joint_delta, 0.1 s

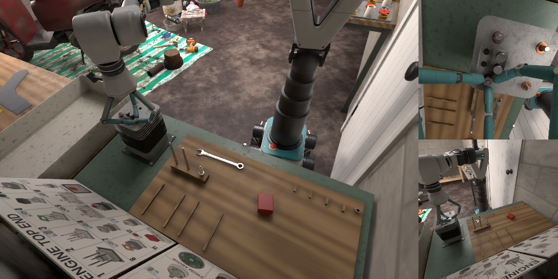R joints 76 72 -65 105 87 -99 -120, 535 -466 150, 0 0 -100, -88 47 0, 15, tips 0 -14 167, 12 7 167, -12 7 167. Torso joints 316. Base. Camera 905 -74 662, -57 -25 -78, -32 94 -7

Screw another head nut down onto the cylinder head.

R496500504502497499647494t500501500i499499500m504498500 B500500500
